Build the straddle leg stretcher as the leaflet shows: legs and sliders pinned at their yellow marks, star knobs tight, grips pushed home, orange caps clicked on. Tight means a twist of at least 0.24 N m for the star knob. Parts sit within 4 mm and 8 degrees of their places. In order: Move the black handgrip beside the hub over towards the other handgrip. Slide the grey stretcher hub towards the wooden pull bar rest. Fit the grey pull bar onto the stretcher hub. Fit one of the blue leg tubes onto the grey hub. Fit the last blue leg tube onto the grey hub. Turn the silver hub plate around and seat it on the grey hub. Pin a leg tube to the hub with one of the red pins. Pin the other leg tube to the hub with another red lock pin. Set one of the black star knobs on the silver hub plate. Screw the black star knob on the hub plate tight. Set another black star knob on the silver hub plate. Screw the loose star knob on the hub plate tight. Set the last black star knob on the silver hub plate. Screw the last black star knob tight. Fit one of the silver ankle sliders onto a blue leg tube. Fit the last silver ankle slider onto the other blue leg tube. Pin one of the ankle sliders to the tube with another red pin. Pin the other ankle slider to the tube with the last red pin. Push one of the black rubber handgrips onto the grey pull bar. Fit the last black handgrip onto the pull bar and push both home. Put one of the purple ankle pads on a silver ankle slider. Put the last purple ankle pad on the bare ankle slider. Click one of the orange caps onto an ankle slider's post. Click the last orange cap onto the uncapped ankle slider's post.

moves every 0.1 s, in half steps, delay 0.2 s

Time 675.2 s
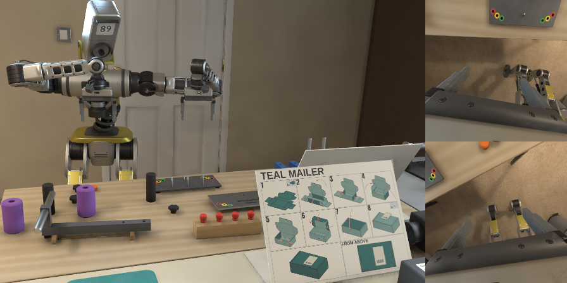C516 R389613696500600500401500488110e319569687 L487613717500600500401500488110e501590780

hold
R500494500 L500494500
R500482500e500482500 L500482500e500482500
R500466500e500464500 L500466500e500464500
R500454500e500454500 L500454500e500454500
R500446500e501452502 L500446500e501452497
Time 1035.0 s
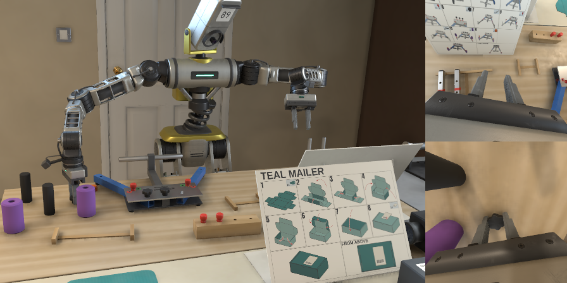C516 R386665617500600500447500585029e375593687 L585605662503581441400500495036e616571758

R504446500500490500500
R518452501500466500500
R531464501500442500500
R541472503502430499500
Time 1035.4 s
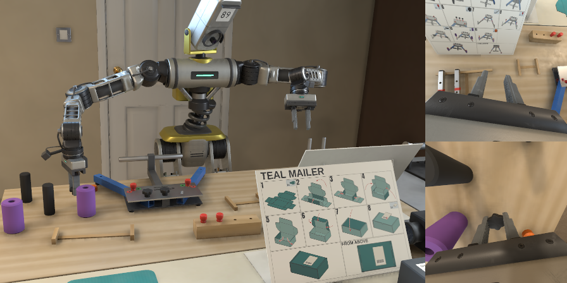C516 R387655617500600500437500578029e373588687 L585605662503581441400501495036e616571758

R544476504502428499500
R546480503500428500500
R547482503500428500500
R547482503500428500500
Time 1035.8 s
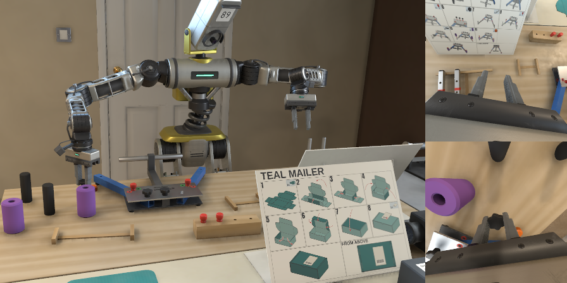C516 R396649618500600500406500535029e374588686 L585605662503581441400501495036e616571758

R547482503500428500500
R547482503502428499500
R547484503502428499500
R548486504500428500500
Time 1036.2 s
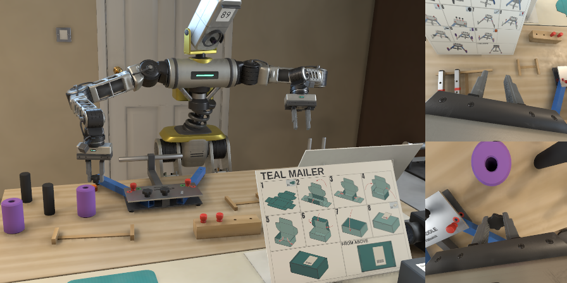C516 R407645619500600500402500481029e376589684 L585605662503581441400501495036e616571758

R548484504500428500500
R549484502500428500500
R547486503500430500500
R548488504500428500500
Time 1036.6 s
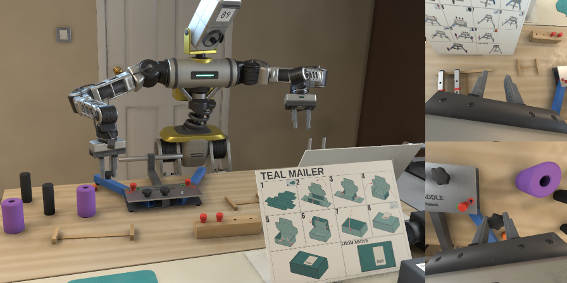C516 R416642620500600500422500438029e378590682 L585605662503581441400501495036e616571758

R547488503500428500500
R549488502499428498500
R550488504500428500500e520500477
R550488504500428500500
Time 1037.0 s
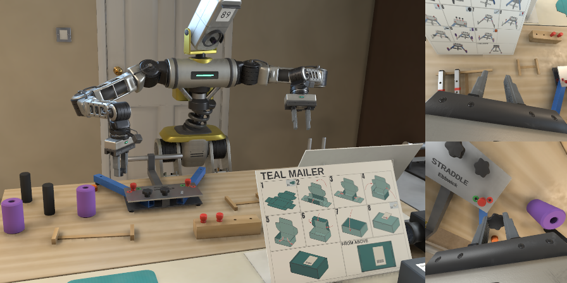C516 R428639621500600500471500404029e383592677 L585605662503581441400501495036e616571758

R550488504500428500500
R550490504500428500500
R549492502500428500500
R547492503500430500500
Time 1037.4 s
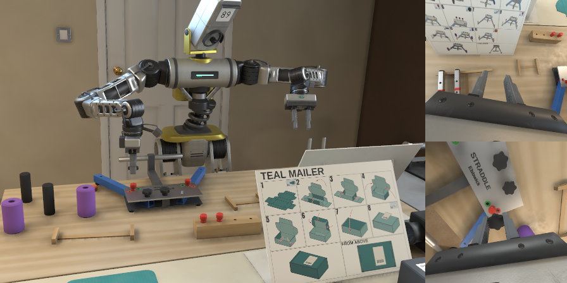C516 R437637621500600500518500402029e386592673 L585605662503581441400501495036e616571758

R548492504500430500500
R550492504500428500500
R552494503500428500500
R550496504500428500500
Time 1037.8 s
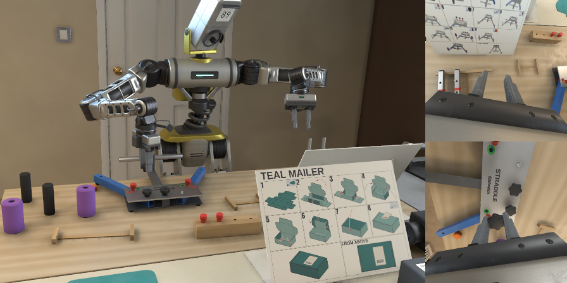C516 R449635622500600500571500430029e394593667 L585605662503581441400501495036e616571758

R550498504500428500500
R549498502500428500500
R550502504500428500500
R550504504499428498500
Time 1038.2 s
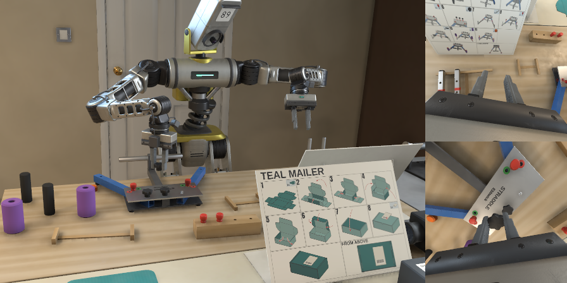C516 R460635623500600500597500477029e401594662 L585605662503581441400501495036e616571758

R550508504499428498500
R547516503500428500500
R540526501500430500500
R527536501500440500500
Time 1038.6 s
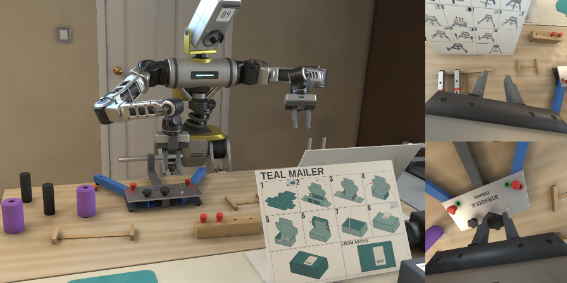C516 R471636624500600500595500530029e409594659 L585605662503581441400501495036e616571758

R513544500500454500500
R504540500500476500500
R501528502
hold
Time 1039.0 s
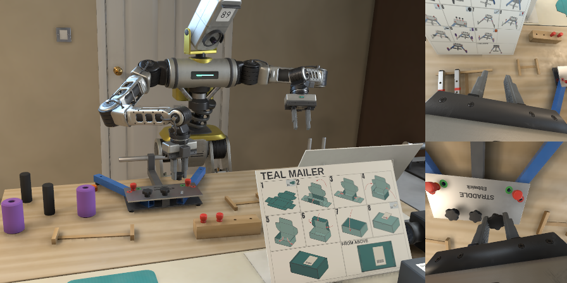C516 R475644624500600500580500560029e412595659 L585605662503581441400501495036e616571758

R500504500
hold
R500500500500498500500
hold
hold
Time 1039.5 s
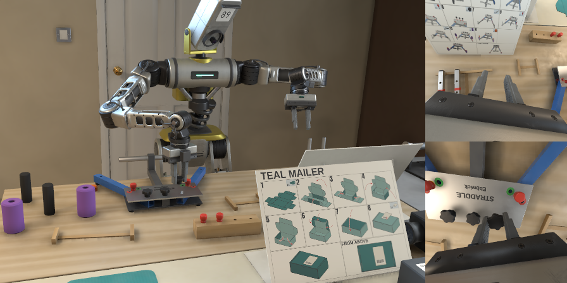C516 R475647624500600500580500560029e412597659 L585605662503581441400500495036e616571758

R504502494
R509506487499500498500
R514510483
R514514483497502499500
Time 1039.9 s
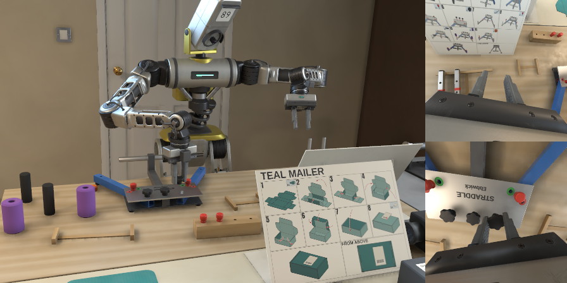C516 R475647623500600500579500561029e413597659 L585605662503581441400501495036e616571758

R509516487
R504516494
R501514497
R500512500
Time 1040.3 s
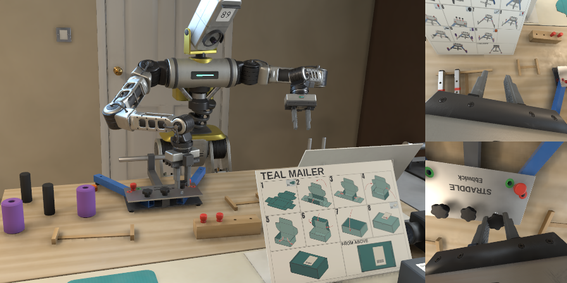C516 R478650620501600499580500561029e415598658 L585605662503581441400500495036e616571758

R501512502
R501510502
R502510499
hold
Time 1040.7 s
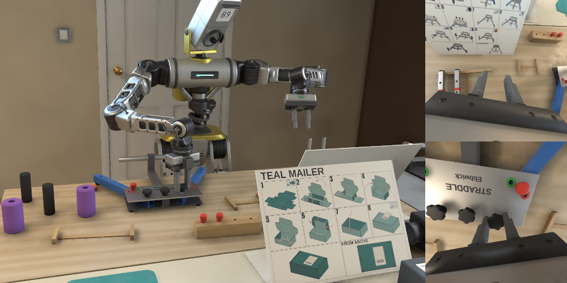C516 R478652620501600499580500561029e416599659 L585605663503581441400501495036e616571758

hold
R501502497499548498500
R501502497499598498500
R501502497497616499500
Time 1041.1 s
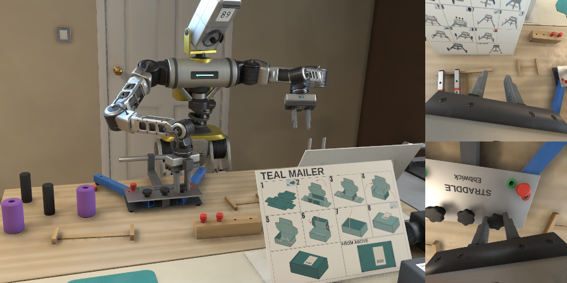C516 R477653620500600499582500557029e416600659 L585605663503581441400501495036e616571758

R501502497497618499500
R501502497497620499500
R501502497497620499500
R501502497497620499500e509514505
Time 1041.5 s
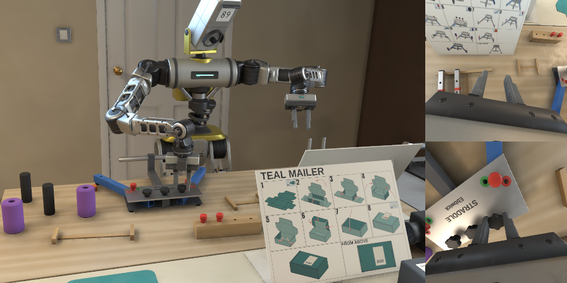C516 R478653620500600499597500476029e418604660 L585605662503581441400500495036e616571758

R501502497498620501500
R501500497498620501500
R500500500498620501500
R500500500498620501500
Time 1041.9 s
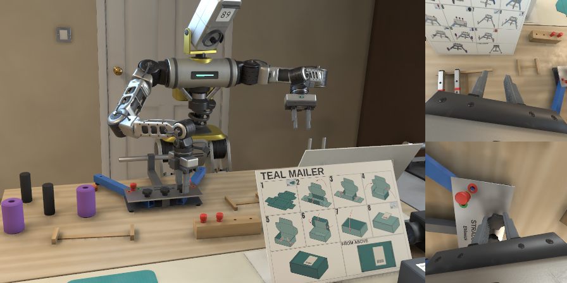C516 R478653620499600500553500415029e419606661 L585605663503581441400501495036e616571758

R500500500498620501500
R502500499500618500500
R502500499500618500500
R502500499500618500500
